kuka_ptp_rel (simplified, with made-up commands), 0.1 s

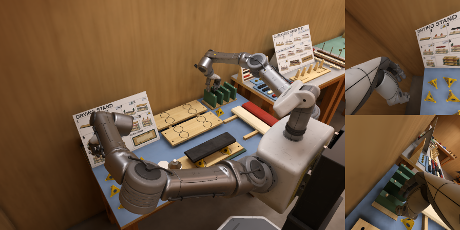R joints 92 49 -110 43 -87 87 -69, 747 -431 129, 2 10 -99, -21 -97 -10, 30, tips 15 28 134, 25 74 136, 7 74 135, -11 43 71. L joints 124 94 -122 99 -98 61 -122, 598 470 283, 0 0 -100, -88 -48 0, 39, tips 14 -23 134, 26 -78 136, 6 -79 135, -10 -43 71. Torso joints 592. Base. Camera -141 785 1085, 57 -54 -62, -70 -72 -1

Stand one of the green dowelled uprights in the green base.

R: PTP_REL {A1 -0.76, A2 -0.41, A3 0.03, A4 -0.30, A5 -0.08, A6 -0.62, A7 0.29}
R: GRIP(29.7)
L: PTP_REL {A1 0.03, A2 0.06, A3 0.00, A4 0.04, A5 -0.02, A6 0.01, A7 -0.01}
L: GRIP(39.4)
